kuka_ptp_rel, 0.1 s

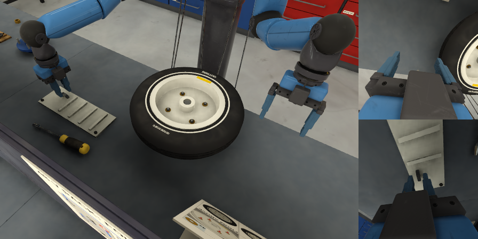R joints 9 24 64 0 -88 -94, 570 -293 39, 0 0 -100, 100 -8 0, 26. L joints 36 3 118 9 -109 -32, 415 420 184, 25 0 -97, 0 -100 0, 94. Torso joints 822. Base. Camera 881 382 638, -55 -32 -77, -53 85 3

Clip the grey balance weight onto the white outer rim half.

R: PTP_REL {A1 -0.06, A2 0.18, A3 -0.98, A4 0.01, A5 0.76, A6 0.29}
L: GRIP(94.0)
